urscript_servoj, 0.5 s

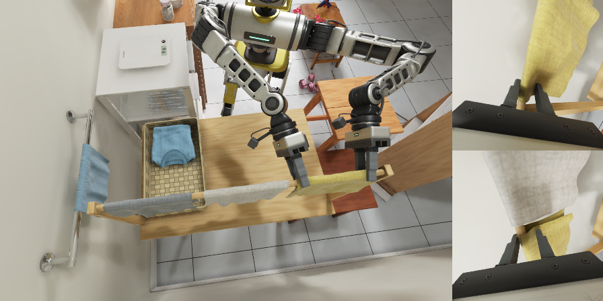R joints 120 -14 -118 51 -99 24 -27, 637 209 334, 78 54 -33, -32 -13 -94, 33. L joints 127 68 -112 109 45 -59 -20, 580 369 333, 92 22 -34, -32 -12 -94, 30. Torso joints 282. Base. Camera 829 60 885, -38 -10 -92, -26 97 0
servoj([2.0935, -0.2496, -2.0666, 0.8950, -1.7342, 0.4249, -0.4635]) # right
rq_move(177) # right
servoj([2.2190, 1.1802, -1.9513, 1.9017, 0.7926, -1.0349, -0.3416]) # left
rq_move(186) # left
set_torso([0.282])
set_base([0.000, 0.000, 0.0000])

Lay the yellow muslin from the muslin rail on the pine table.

servoj([2.0862, -0.2557, -2.0470, 0.8635, -1.6965, 0.4358, -0.5221]) # right
rq_move(195) # right
servoj([2.2263, 1.1716, -1.9448, 1.8830, 0.8195, -1.0373, -0.3635]) # left
rq_move(200) # left
